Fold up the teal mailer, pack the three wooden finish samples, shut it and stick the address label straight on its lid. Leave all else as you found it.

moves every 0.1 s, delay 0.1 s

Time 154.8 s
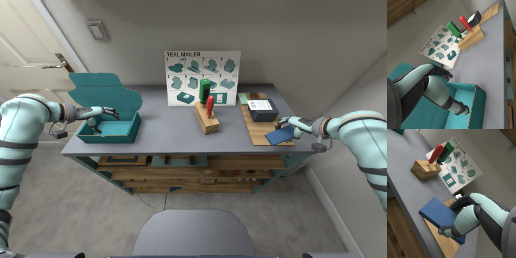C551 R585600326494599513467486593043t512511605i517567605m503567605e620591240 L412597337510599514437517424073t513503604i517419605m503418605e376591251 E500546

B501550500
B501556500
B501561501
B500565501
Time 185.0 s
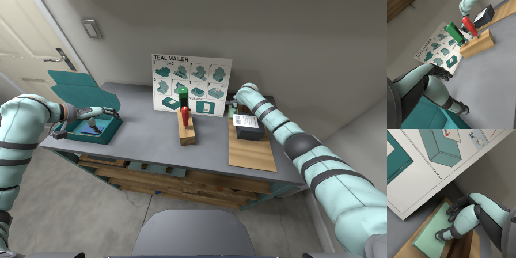C551 R558626393505600503511496599032t513503605i518553606m503542605e581583299 L413597336511598514437517424073t513503604i517419605m503418605e378591251 E500546

Rt500505500i500494500
Rt500507500i500493500
Rt500507500i500493499
Rt500509500i500495499
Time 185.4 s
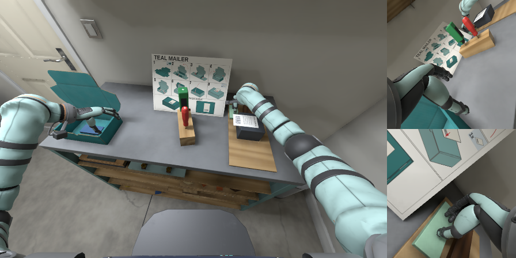C551 R558626393505600503511497599023t513508605i518546606m503542605e581583299 L413597336511598514437517424073t513503604i517419605m503418605e378591251 E500546

Rt500510499
Rt500509500
Rt500508500
Rt500507500
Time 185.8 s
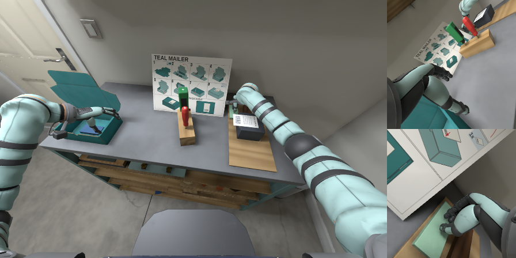C551 R558626393505600503511497599011t513518604i518542605m503542605e581583299 L413597336511598514437517424073t513503604i517419605m503418605e378591251 E500546

Rt500508500
Rt500507500
R502491499t500507500
R503478498t500506500i500501500m500502500
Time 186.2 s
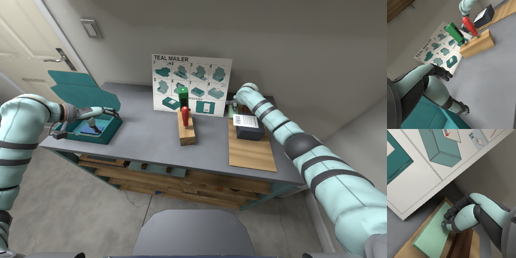C551 R559626393505600503511497599003t513527605i518542605m503542605e581582299 L413597336511598514437517424073t513503604i517419605m503418605e378591251 E500546

R506472497500497500500t500498500i500511500m500511500
R508473495500491499500t500490500i500517500m500514500
R511476493501484498500t500485500i500520500m500517500
R514479492501478498500t500483499i500519500m500517500
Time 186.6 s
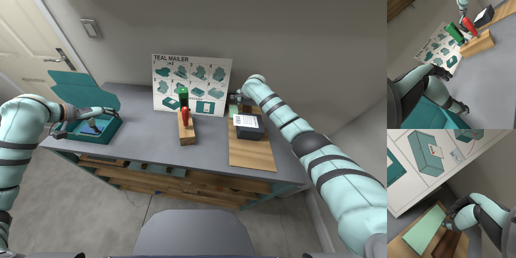C551 R561615392507600504501496600017t513524605i518554605m503553605e585580299 L413597336511598514437517424073t513503604i517419605m503418605e379591251 E500546

R516481492500475498500t500482499i500518500m500519500
R517482491500474498500t500481500i500518500m500520500
R516482491501474498500t500482500i500518500m500519500
R516482491501474498500t500483498i500516498m500517499
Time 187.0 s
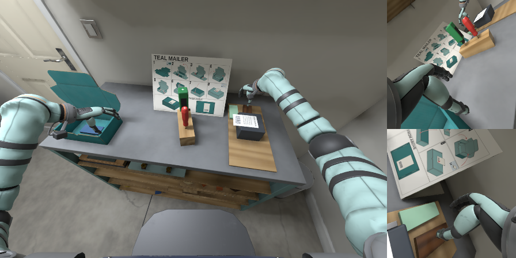C551 R568607389508599508464495593064t513501605i518578606m503577605e594577296 L413597336511598514437517424073t513503604i517419605m503418605e378591251 E500546

R512486493500481499500
R505493496500491500500
hold
hold
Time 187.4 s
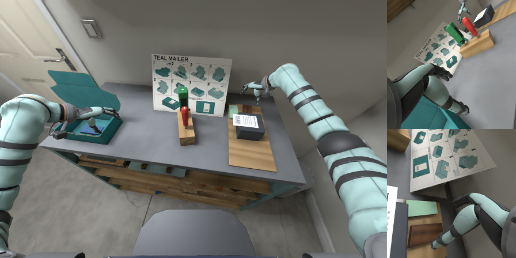C551 R571603387508599511444495583081t513488603i518590604m503591604e598574295 L413597336511598514437517424073t513503604i517419605m503418605e378591251 E500546

hold
R502499498 B500500501
R505499497500501500500 B500500503
R508499496 B500500506
R510498494500502500500 B500500508
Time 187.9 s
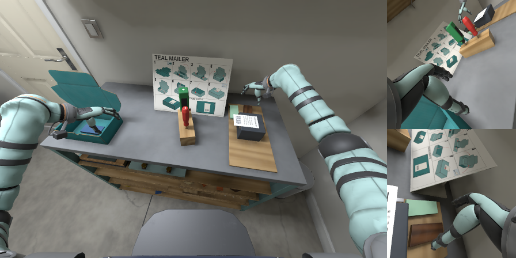C551 R573603387508599510445496583081t513488602i518590604m503591604e599574294 L413597336511598514437517424073t513503604i517419605m503418605e378591251 E500546

R513498493 B500500511
R516498492500503500500 B500500514
R518499490500504500500 B500501516
R520499489500504500500 B500501517
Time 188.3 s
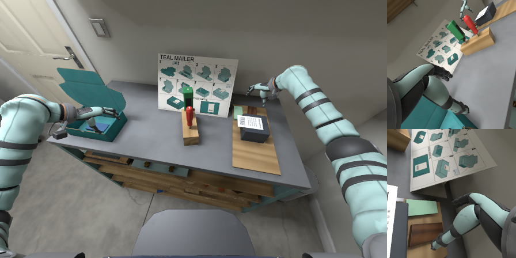C551 R579603384508599510448496585081t513488602i518590604m503591604e603575291 L413597336511598514437517424073t513503604i517419605m503418605e378591251 E500546

R521499488499503500500 B500500519
R523498487500504500500 B500500521
R525498486500504500500 B500500522
R525499485500504500500 B499500522
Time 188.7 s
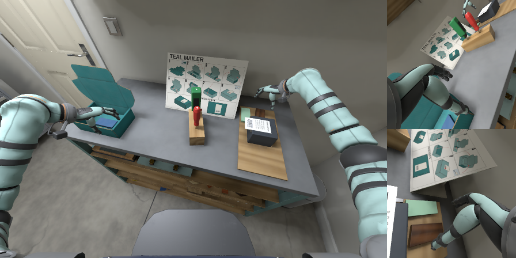C551 R588603379509599510453496588081t513488602i518590604m503591604e609575285 L413597336511598514437517424073t513503604i517419605m503418605e379591252 E500546

R525499484500505500500 B499501523
R524498483500505500500 B500501523
R522498484500504500500 B500500522
R522499486500504500500 B500500521
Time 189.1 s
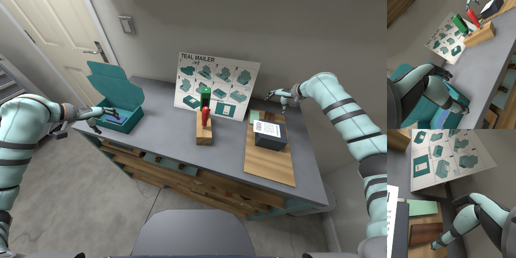C551 R599603373509599509459496591081t513488602i518590604m503591604e616575278 L413597336511598514437518424073t513503604i517419605m503418605e379591252 E500546

R521499485499504500500 B500501521
R519498485499504500500 B500501519
R516498486500503500500 B500500517
R514499488500503500500 B500500515
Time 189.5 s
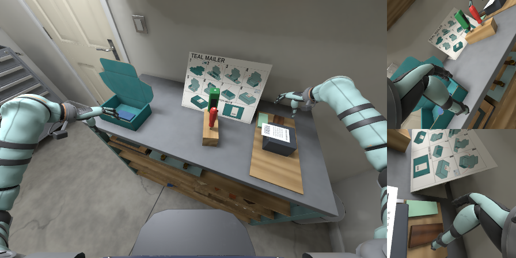C551 R608603367510599508465496594081t513488602i518590604m503591604e621573271 L413597336511598514437517424073t513503604i517419605m503418605e378591252 E500546

R513499490 B500500513
R510499492500502500500 B500500510
R507498494 B500500507
R504498496 B500500504
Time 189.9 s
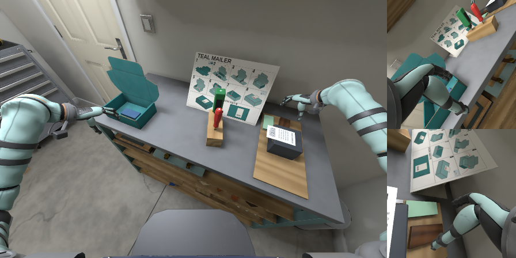C551 R613603363510599508468496595081t513488602i518590604m503591604e623573266 L413597336511598514437517424073t513503604i517419605m503418605e378591251 E500546

hold
R500499498
hold
R500498499
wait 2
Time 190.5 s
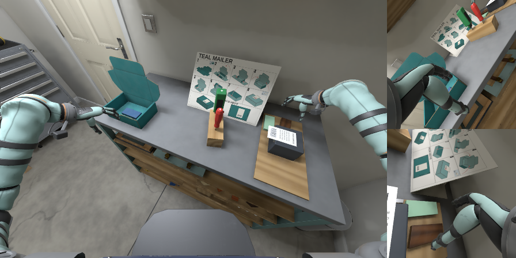C551 R614603362510599508468496595081t513488603i517590604m503591604e624572266 L413597336511598514437517424073t513503604i517419605m503418605e378591251 E500546

hold
hold
Rt500501500i499500500
Rm500499501
Rt500501501i500499501
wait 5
R504500499500490499500t500507501i500495501m500498500
R508501499500480498500t500510501i500492501m500492500
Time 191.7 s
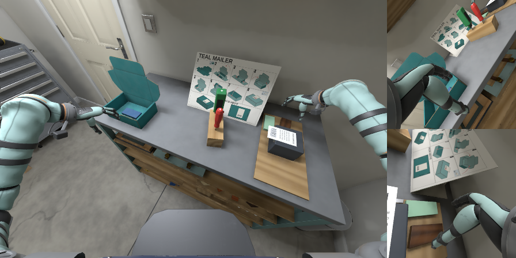C551 R614603362510599508468496595081t513489603i518589604m503590605e624572266 L413597336511598514437517424073t513503604i517419605m503418605e378591251 E500546

R509501499500476498500i500492501m500489500
R510501498500476498500t500505500i500495500m500495500
R510501498501476498500i500499500
R509502499501476497500t500508501i500496500m500498500
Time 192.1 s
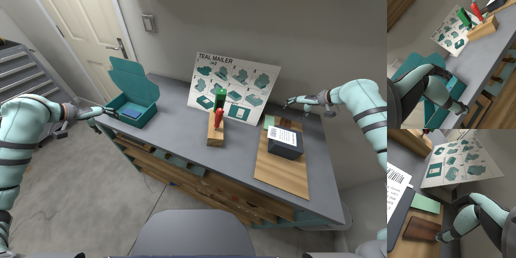C551 R617604362510599511438497579068t513499604i518580605m503581605e622573269 L413597336511598514437517424073t513503604i517419605m503418605e378591251 E500546

R508503498500479497500t500501500i500499500m500497500
R506504497499483498500
R503506496500490499500
R499509495500497499500
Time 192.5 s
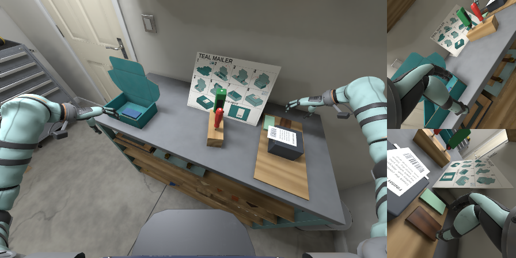C551 R621606362509599514417499555063t513502604i518578605m503579605e618572276 L413597336511598514437517424073t513503604i517419605m503418605e378591251 E500546

R498511494
R498510494
R499505496
hold
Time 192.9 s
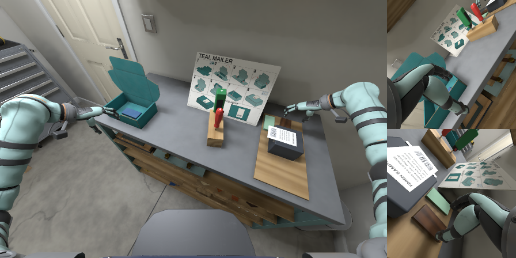C551 R621611360509599515415500553064t513501604i518578605m503578605e618574275 L413597336511598514437517424073t513503604i517419605m503418605e378591251 E500546

hold
hold
hold
R501511502500497500500
R502523505500496500500
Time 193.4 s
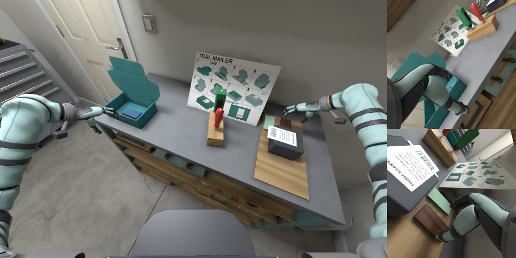C551 R621612360509599515415500553064t513501604i518578605m503578605e618574274 L413597336511598514437517424073t513503604i517419605m503418605e378591251 E500546

R502529506500497500500
R502529505
R502524503
R501516501
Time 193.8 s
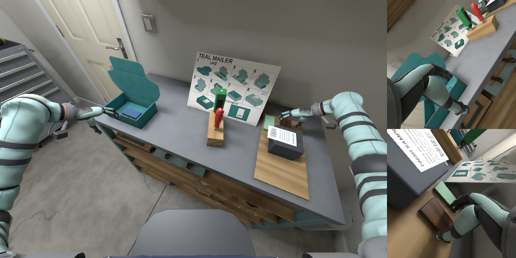C551 R622624363508599515413500549064t513501604i518578605m503578605e612577281 L413597336511598514437517424073t513503604i517419605m503418605e378591251 E500546

R500508500
R500501499
hold
Rt500504500i500497500m500497500
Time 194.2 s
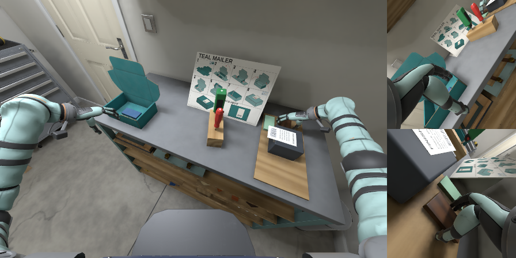C551 R622629363508599515413500549064t513501604i518578605m503578605e610578283 L413597336511598514437517424073t513503604i517419605m503418605e378591251 E500546

Rt500506500i500495500m500495500
Rt500506500i500495500m500495500
Rt500506500i500495500m500495500
Rt500505500i500495500m500495500
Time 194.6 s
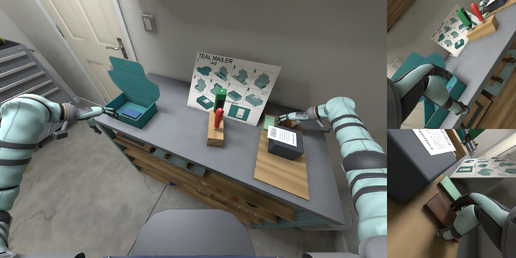C551 R622629363508599515413500549055t513506604i518574605m503574605e610578283 L413597336511598514437517424073t513503604i517419605m503418605e378591251 E500546

Rt500505500i500495500m500495500
Rt500505500i500495500m500495500
Rt500501500i500499500m500499500
Rt501516498i500490499m500496499
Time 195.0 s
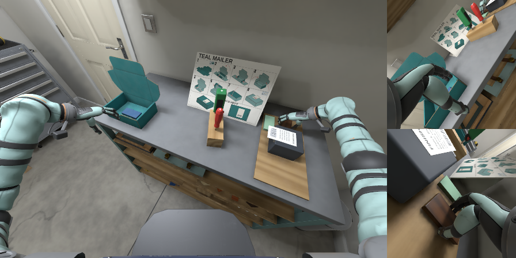C551 R622629363508599515413500549045t513511604i518569605m503569605e610578283 L413597336511598514437517424073t513503604i517419605m503418605e378591251 E500546

Rt502532492i499480496m500490497
Rt503541485i499473493m500486496
Rt503540486
R499498499t504541485i500472493m501484497
hold
Rm501484496
hold
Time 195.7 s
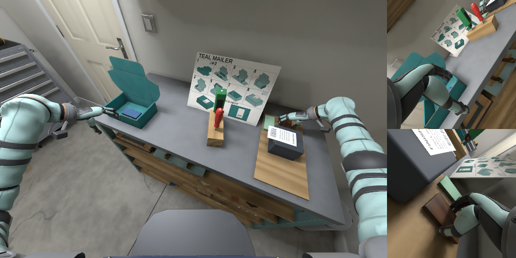C551 R622629363508599515413500549043t513512604i518568605m504568605e610578283 L413597336511598514437517424073t513503604i517419605m503418605e378591251 E500546

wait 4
R500488499
R501477499
R503468500
R505461502
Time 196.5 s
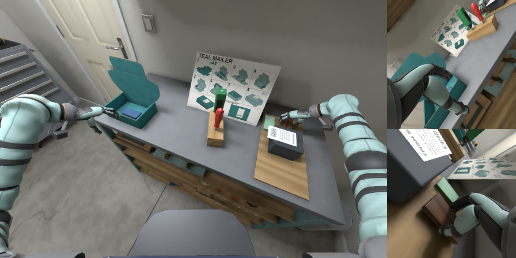C551 R622625363509599515413500549043t513512605i518568605m504568605e611576282 L413597336511598514437517424073t513503604i517419605m503418605e378591251 E500546

R503458501
R499457500500501501500
R489461495500503502500
R478465490500504502500
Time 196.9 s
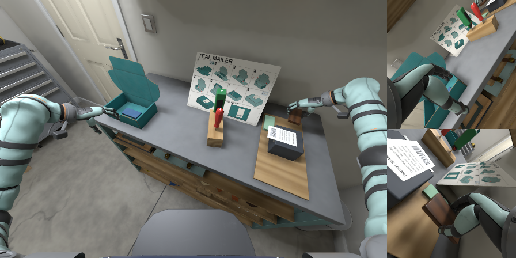C551 R624608364508599515413500550043t513512605i518568605m504568605e614570282 L413597336511598514437517424073t513503604i517419605m503418605e378591251 E500546

R468470485500504503500
R460473481499505504500
R456475480499505505500
R455475479499505505500
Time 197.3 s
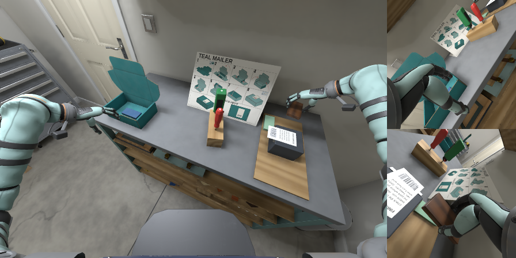C551 R611594359506599514417497556043t513512605i518568605m504568605e621570273 L413597336511598514437517424073t513503604i517419605m503418605e378591251 E500546

R455475479499505505500
R455475479499505505500
R455475480499506505500
R455475480499506505500
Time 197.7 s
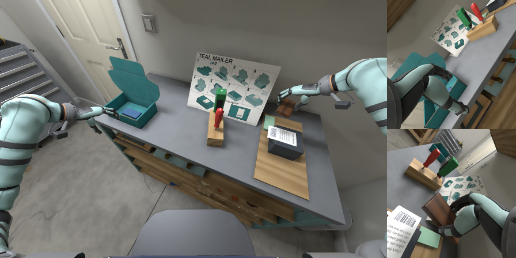C551 R591584350502599513422493562043t513512605i518568605m504568605e626567266 L413597336511598514437517424073t513503604i517419605m503418605e378591251 E500546

R455475479499505505500
R456475479499505505500
R455474480499505505500
R455475480499505505500
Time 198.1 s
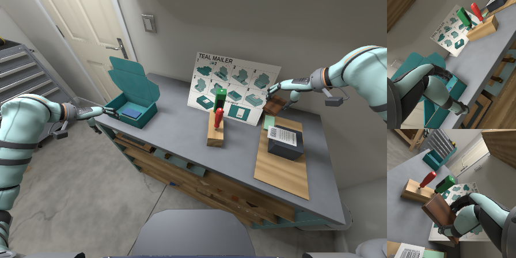C551 R571573342497599512429490569043t513512605i518568605m504568605e627560265 L413597336511598514437517424073t513503604i517419605m503418605e378591251 E500546

R455475480499506505500
R459476481499505505500
R475484488
R491493495500501502500
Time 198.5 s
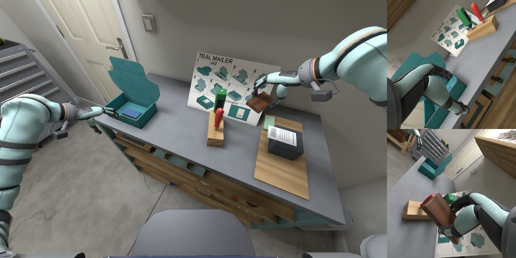C551 R552563333492599511436487575043t513512605i518568605m504568605e625552271 L413597336511598514437517424073t513503604i517419605m503418605e378591251 E500546

hold
hold
R501499499
hold
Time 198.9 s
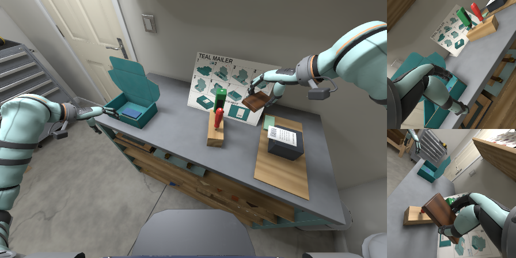C551 R550562332491599511437486576043t513512605i518568605m504568605e625551272 L413597336511598514437517424073t513503604i517419605m503418605e378591251 E500546

Rt505541484 B500502499
B501508497
B502516494
B503524490
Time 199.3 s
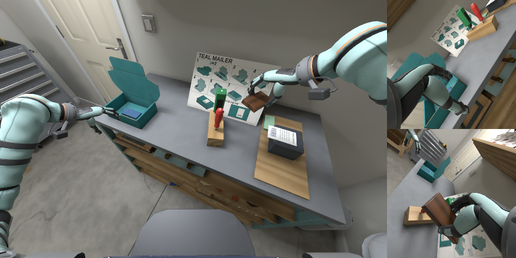C551 R550562332490599511437486576043t514512604i518568605m504568605e624551272 L413597337511599514437517424073t513503604i517419605m503418605e377591251 E500546

B504532487
B505539484
B506546482
B506552479
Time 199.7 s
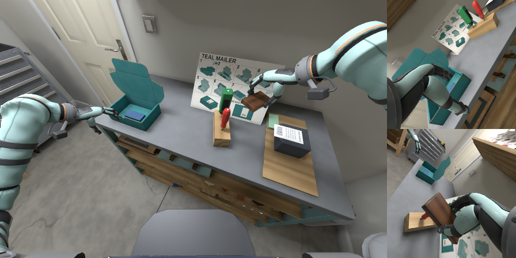C551 R550562333491599511436486576043t514512605i518568605m504568605e624551273 L413597337511598514437517424073t513503604i517419605m503418605e377591251 E500546

B507557477
B508561475
B509565474
B509568473
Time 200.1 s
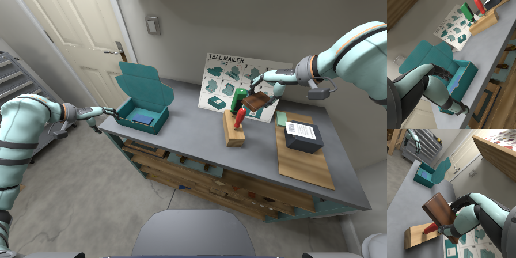C551 R550562333490599511437486576043t514512605i518568605m504568605e624551273 L413597337511598514437517424073t513503604i517419605m503418605e378591251 E500546

B509569472
B510569471
B510568472
B509567473
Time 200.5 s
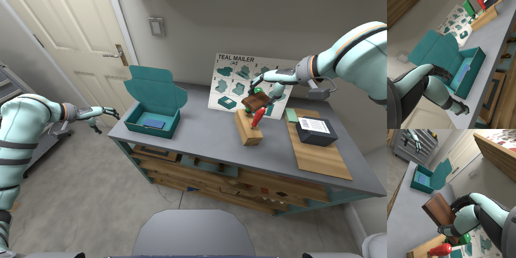C551 R550562333491599511436486576043t514512605i518568605m504568605e625551273 L413597337511598514437517424073t513503604i517419605m503418605e379591251 E500546

B508563475
B508560476
B507555478
B506550480
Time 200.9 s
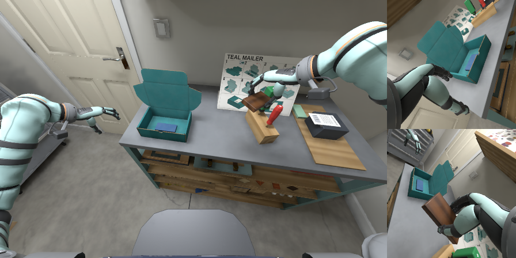C551 R550562332491599511436486576043t514512605i518568605m504568605e626551272 L413598337511598514437518424073t513503604i517419605m503418605e379591251 E500546

B505543482
B505537485
B504529488
B502521492
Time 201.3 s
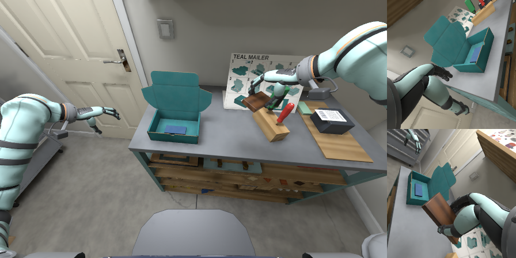C551 R551562332491599511436486576043t514512605i518568605m504568605e626551272 L414598337511598514437518424073t513503604i517419605m503418605e379591251 E500546

B501513495
hold
hold
Rt502541484m500485496
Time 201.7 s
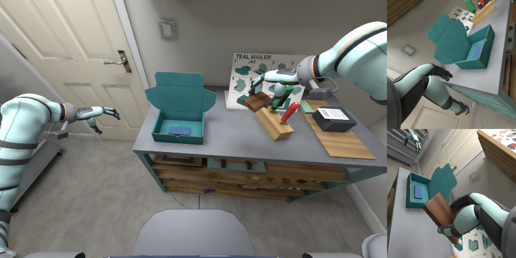C551 R551562332491599511436486576043t514512605i518568605m504568605e626551272 L414598336511598514437518424073t513503604i517419605m503418605e380591251 E500546

hold
hold
hold
hold
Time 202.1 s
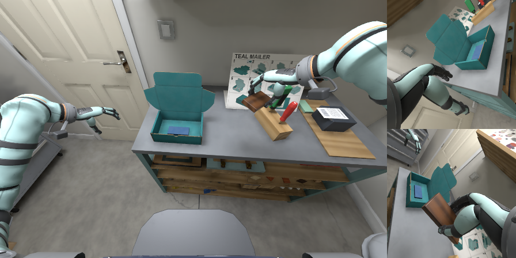C551 R550562332491599511436486576043t513512604i518568605m504568605e625551272 L413597336511598514437517424073t513503604i517419605m503418605e378591251 E500546

hold
hold
R482512506499506498500
R461524513499513497500
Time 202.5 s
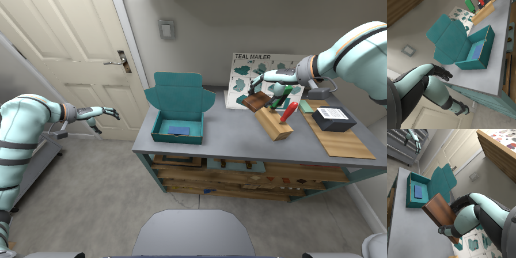C551 R550562332491599511436486576043t513512604i518568605m504568605e625551272 L413597336511598514437517424073t513503604i517419605m503418605e378591251 E500546

R452527515499515496500
R451528515499515496500e458512546
R452527514499515496500e453513543
R454527514499515496500
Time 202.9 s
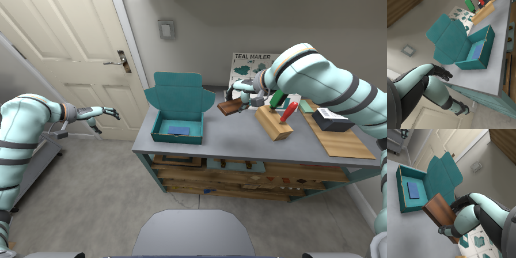C551 R532574339499600509453492588043t513512604i518568605m504568605e611555290 L413597336511598513437517424073t513503604i517419605m503418605e378591251 E500546

R454528514500515496500
R454528514500515496500
R454528514500515496500
R454528515499515496500
